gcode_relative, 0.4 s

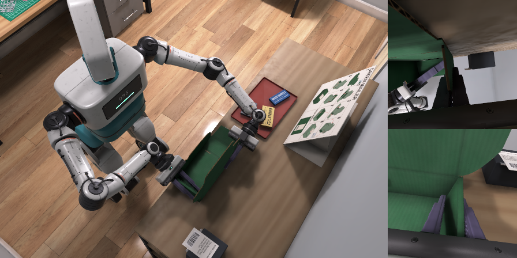R 560 -66 27, 88 3 -47, 3 -100 -1, 29. L 588 104 50, 3 -97 -26, 100 3 -1, 3. Base. Camera 795 -418 1348, -28 39 -88, 79 62 2

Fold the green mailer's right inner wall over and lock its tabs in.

T1 G91 G1 X0.9 Y-1.1 Z0.2 A0.1 B0.1 C0.1 S17.0
T2 G91 G1 X0.0 Y0.0 Z0.0 A0.0 B0.0 C0.0 S0.3
